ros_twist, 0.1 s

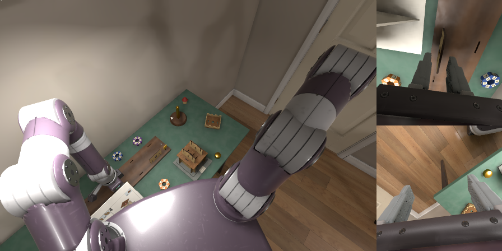R 226 -507 1050, 0 0 -100, 0 100 0, 94. L 315 200 901, 1 0 -100, 88 48 1, 28. Base. Camera 7 -25 1748, 51 -18 -84, -34 -94 0

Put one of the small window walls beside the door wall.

right_twist: {linear: {x: -0.003, y: -0.003, z: -0.001}, angular: {x: 0.00, y: 0.00, z: 0.00}}
right_gripper: {position: 0.094}
left_twist: {linear: {x: 0.002, y: 0.010, z: -0.151}, angular: {x: 0.00, y: 0.00, z: 0.00}}
left_gripper: {position: 0.028}
cmd_vel: {linear: {x: 0.000, y: 0.000}, angular: {z: 0.00}}
